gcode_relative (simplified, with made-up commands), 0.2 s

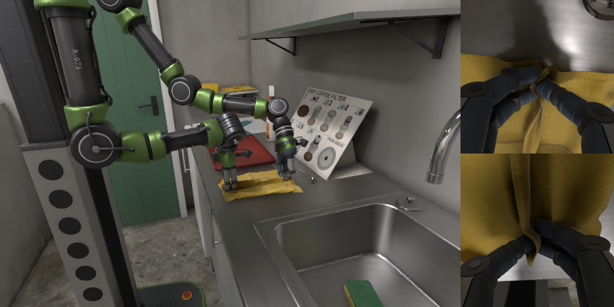R 376 -60 18, 0 0 -100, 12 -99 0, 0, tips 0 -8 145, 12 5 147, -12 5 146. L 587 -34 17, 0 -1 -100, 12 -99 1, 0, tips 0 7 144, 12 -6 145, -12 -5 146. Base. Camera 289 -860 453, 12 92 -36, 99 -15 -6

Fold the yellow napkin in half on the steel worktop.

T1 G91 G1 X-1.2 Y10.1 Z23.9 A2.1 B0.6 C0.0 S0.0
T1 M100 (thumb) 0.0 -1.0 0.0
T1 M100 (index) 0.0 1.1 0.6
T1 M100 (middle) 0.0 1.7 0.4
T2 G91 G1 X-0.8 Y10.3 Z23.8 A2.2 B-0.1 C-0.1 S0.0
T2 M100 (thumb) 0.0 0.8 1.5
T2 M100 (index) 0.0 -1.8 1.5
T2 M100 (middle) 0.0 -1.0 1.0
